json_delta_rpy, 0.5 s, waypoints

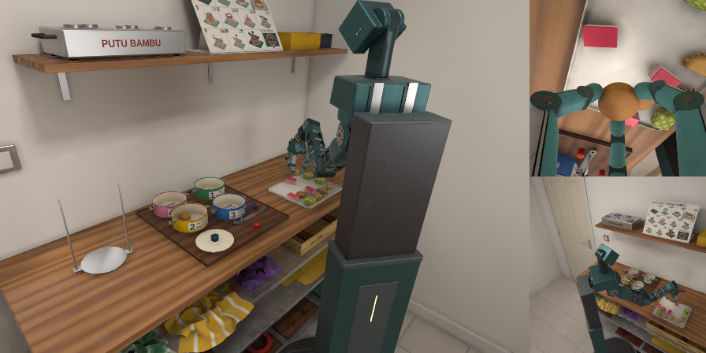R 640 5 110, -6 4 -100, -86 -52 3, 42, tips 0 -28 152, 26 15 152, -25 15 152. Base. Camera -792 465 760, 89 -19 -42, -19 -98 4

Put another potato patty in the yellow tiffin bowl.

{"arm": {"position": {"x": -88.4, "y": 183.7, "z": 4.9}, "rotation": {"roll": 7.4, "pitch": 4.6, "yaw": 17.0}, "grip": 0.18, "thumb": {"thumb_x": 0.0, "thumb_y": 2.1, "thumb_z": -0.9}, "index": {"index_x": -2.3, "index_y": -1.6, "index_z": -0.5}, "middle": {"middle_x": 3.4, "middle_y": -1.7, "middle_z": -1.2}}}
